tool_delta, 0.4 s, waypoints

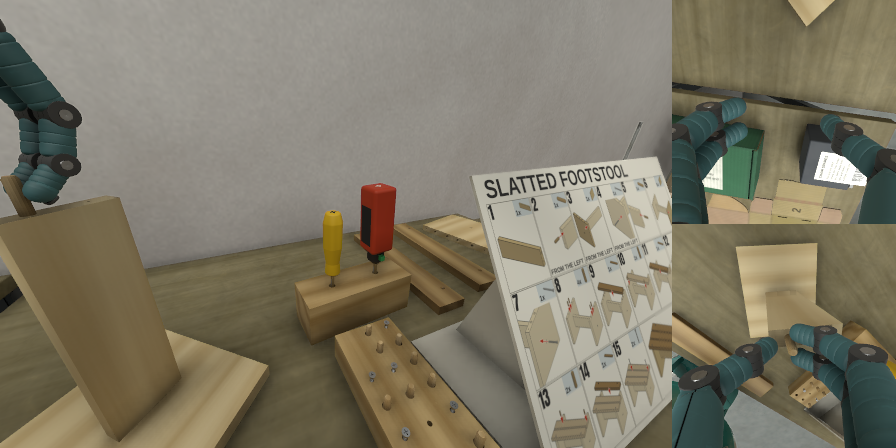R -218 36 152, 2 99 12, 32 -12 94, 10, tips 0 -14 145, 12 13 146, -12 13 146. L -436 48 105, 0 100 7, 46 7 -89, 61, tips 0 40 145, 12 -39 147, -12 -39 147. Base. Head 0 22. Camera 1069, 0 38 93, 100 0 0

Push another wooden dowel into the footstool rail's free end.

R500500498500500500510t500495500i500505500m500505500 L500500500500500500501t500500499i500500500m500500500 B500500500
